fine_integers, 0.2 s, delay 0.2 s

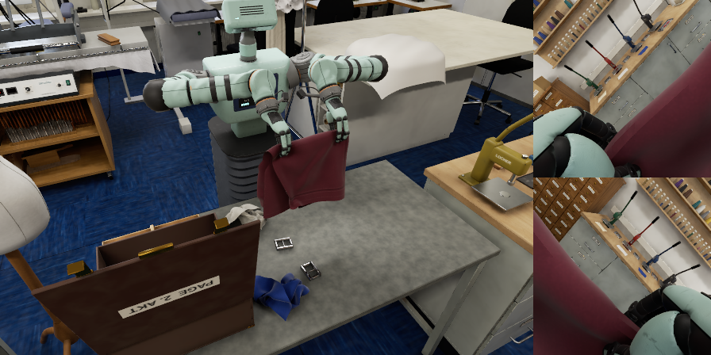R 536 -93 411, 17 0 -98, 98 1 17, 3, tips 14 33 103, 18 49 104, 4 49 104. L 535 85 412, 18 0 -98, -98 -1 -18, 3, tips 15 -34 103, 19 -50 105, 4 -50 104. Base. Camera 1266 -440 935, -74 30 -61, 39 92 -2
53622,-9336,41132,21139,21448,1844,266,1370,3332,10302,1805,4859,10445,435,4857,10426,53485,8529,41207,-21390,21117,-1915,307,1450,-3433,10263,1852,-5038,10484,361,-4962,10401,0,0,0

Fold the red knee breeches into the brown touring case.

53608,-9527,41170,21138,21457,1864,0,1740,6475,8416,1619,2661,9316,426,3749,9881,53477,8359,41277,-21383,21105,-1897,0,1807,-6456,8431,1609,-2746,9348,407,-3950,9896,101,-12052,34
